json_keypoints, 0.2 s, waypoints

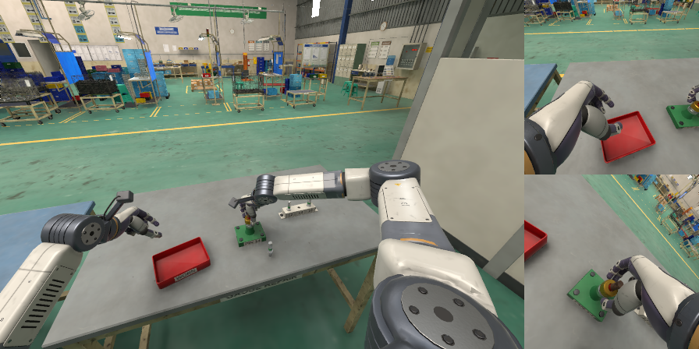R 578 -413 96, -1 1 -100, 97 -23 -1, 41, tips 15 19 124, 24 75 125, 7 75 125, -10 40 66, -21 39 60. L 655 -119 188, -10 -56 -82, -98 19 0, 21, tips 15 -22 124, 15 -72 126, 6 -43 74, -10 -40 67, -21 -39 60. Base. Camera 116 -61 643, 63 -58 -52, -67 -74 0
{"right": {"points": [578.9, -413.7, 215.6, 548.4, -406.0, 95.8, 607.6, -419.9, 95.3], "thumb": [15.3, 18.9, 124.2], "index": [24.0, 74.7, 125.1], "middle": [6.7, 74.6, 125.2], "ring": [-9.9, 40.2, 66.0], "little": [-21.5, 38.8, 59.6]}, "left": {"points": [667.6, -51.8, 286.4, 635.2, -115.5, 187.8, 675.4, -123.0, 188.0], "thumb": [14.9, -21.5, 124.3], "index": [15.2, -71.7, 125.7], "middle": [6.1, -43.1, 74.5], "ring": [-9.7, -40.1, 66.5], "little": [-21.3, -39.1, 60.0]}, "base": [0.0, 0.0, 0.000]}

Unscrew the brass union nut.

{"right": {"points": [578.0, -413.2, 215.6, 554.6, -393.5, 95.6, 601.6, -432.6, 95.6], "thumb": [15.4, 18.7, 124.1], "index": [24.0, 75.5, 125.0], "middle": [6.8, 75.0, 125.2], "little": [-21.3, 38.8, 59.7]}, "left": {"points": [667.8, -51.8, 286.0, 635.4, -115.5, 187.5, 675.7, -123.1, 187.6], "thumb": [14.8, -21.3, 124.4], "index": [15.0, -72.0, 125.7], "middle": [6.1, -43.1, 74.6], "ring": [-9.7, -40.1, 66.6], "little": [-21.1, -39.1, 60.1]}}
